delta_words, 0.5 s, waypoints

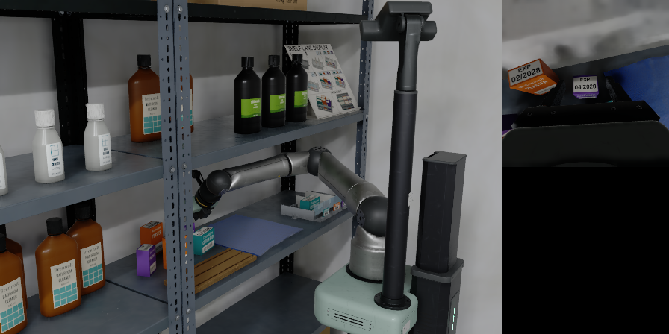R -214 599 1756, -52 70 49, 68 0 73, 78. Base. Camera 1554, 0 23 97, 100 0 0

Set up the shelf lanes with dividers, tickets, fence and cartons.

R down 18 B500500500
